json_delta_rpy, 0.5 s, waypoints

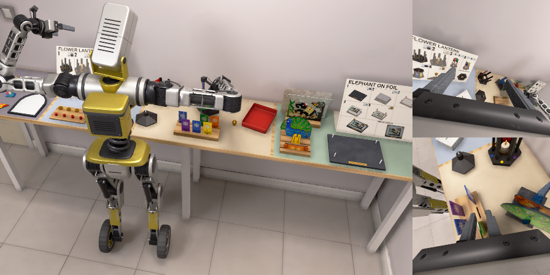R 317 -361 158, 14 54 -83, 97 -25 0, 22. L 325 308 529, 74 -45 -51, -26 -88 40, 110. Base. Camera -1220 -496 1376, 73 5 -69, 9 -100 3

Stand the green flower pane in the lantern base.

{"right": {"position": {"x": -19.9, "y": -22.1, "z": -14.6}, "rotation": {"roll": -0.5, "pitch": 0.1, "yaw": 9.4}}, "base": {"forward": -0.1, "left": 0.0, "turn_left": 0.0}}
